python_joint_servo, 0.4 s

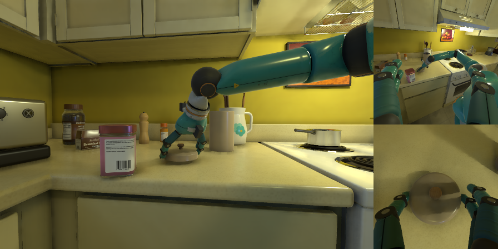R joints 84 85 -68 109 -124 62 -26, 604 -365 31, 62 -15 -77, -15 -99 6, 106, tips 0 -60 148, 12 69 147, -12 56 150. L joints 45 81 40 144 -58 47 -69, 261 114 395, 34 -94 -7, -94 -34 3, 126, tips 0 75 145, 12 -74 147, -12 -74 147. Torso joints 440. Camera 176 -56 133, 79 -61 -4, -61 -79 0
right.servo_j([1.460, 1.484, -1.193, 1.908, -2.170, 1.090, -0.450])
right.gripper.move(0.106)
right.move_thumb(0.000, -0.060, 0.148)
right.move_index(0.012, 0.069, 0.147)
right.move_middle(-0.012, 0.056, 0.150)
left.servo_j([0.790, 1.406, 0.697, 2.511, -1.010, 0.818, -1.209])
left.gripper.move(0.126)
left.move_thumb(0.000, 0.075, 0.145)
left.move_index(0.012, -0.074, 0.147)
left.move_middle(-0.012, -0.074, 0.147)
torso.move(0.440)

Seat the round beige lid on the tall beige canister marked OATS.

right.servo_j([1.580, 1.511, -1.127, 1.914, -2.109, 1.291, -0.458])
right.gripper.move(0.091)
right.move_thumb(0.000, -0.043, 0.150)
right.move_middle(-0.012, 0.033, 0.150)
